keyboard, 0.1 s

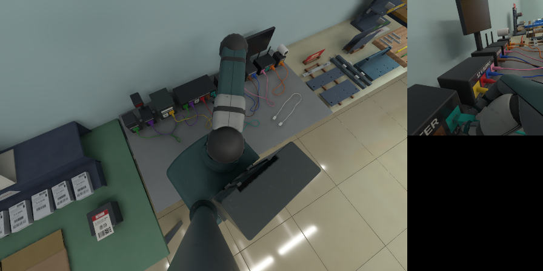R 84 860 612, -47 60 64, 80 -1 60, 3, tips 16 35 124, 16 59 125, 7 45 63. Base. Head -38 69. Camera 903, 0 93 36, 100 0 0

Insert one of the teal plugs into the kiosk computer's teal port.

> a1 w1 q1 x3
